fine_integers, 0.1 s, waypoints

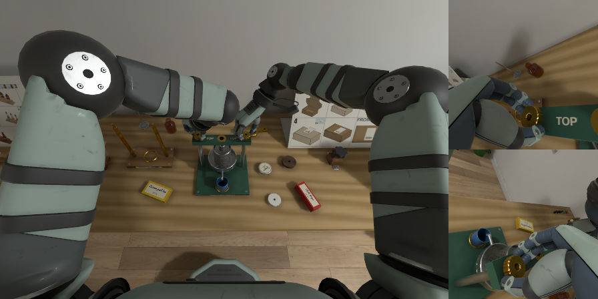R 534 -73 218, 1 1 -100, -48 88 0, 26, tips 13 19 104, 20 58 105, 5 58 105, -8 33 55. L 533 87 218, -1 1 -100, -75 -67 0, 24, tips 13 -21 104, 19 -58 105, 5 -57 105, -8 -34 55. Base. Head 0 54. Camera 128 -1 694, 58 0 -81, 0 -100 0
53441,-7262,21804,-7679,30369,58,2576,1265,1936,10440,2011,5769,10508,532,5776,10502,-843,3348,5505,53286,8729,21779,-28662,12813,148,2393,1297,-2108,10417,1947,-5785,10515,523,-5736,10500,-826,-3410,5506,0,0,0,4,9426

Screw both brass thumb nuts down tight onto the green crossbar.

53491,-7342,21845,-7473,30442,70,765,1564,5016,9241,1816,4352,10114,434,4465,9907,-843,3348,5305,53332,8803,21769,-28588,13039,132,748,1503,-4721,9443,1854,-4447,10127,421,-4494,9937,-826,-3407,5351,36,27,3,14,9396
